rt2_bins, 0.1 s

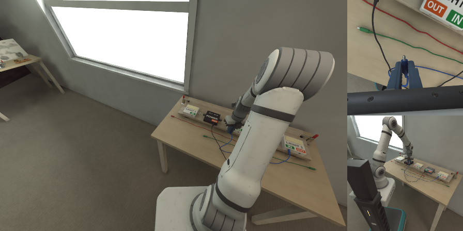R 470 -220 946, 1 1 -100, 1 -100 -1, 11. Base. Camera 5 148 1551, 71 -2 -70, -2 -100 0

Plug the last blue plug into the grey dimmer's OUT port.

0 120 108 127 128 127 117 254 128 128 128
